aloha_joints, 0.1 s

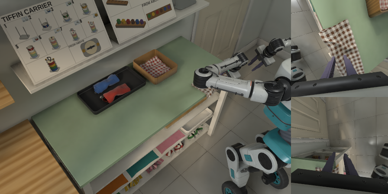R joints 80 37 -89 118 58 -84 -12, 468 -112 821, 38 3 -93, -92 -6 -38, 34. L joints 83 46 -94 126 59 -84 -3, 444 164 821, 37 2 -93, 92 6 38, 34. Torso joints 291. Base. Camera -437 1069 1942, 62 -27 -74, -40 -92 0
[1.456, 0.800, -1.646, 2.199, 1.027, -1.459, -0.057, 0.27, 1.388, 0.648, -1.558, 2.063, 1.016, -1.469, -0.202, 0.27, 0.291, 0.000, 0.000, 0.000]

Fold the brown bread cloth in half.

[1.456, 0.801, -1.646, 2.200, 1.026, -1.459, -0.056, 0.27, 1.388, 0.647, -1.558, 2.064, 1.016, -1.471, -0.201, 0.27, 0.291, 0.003, 0.000, -0.050]
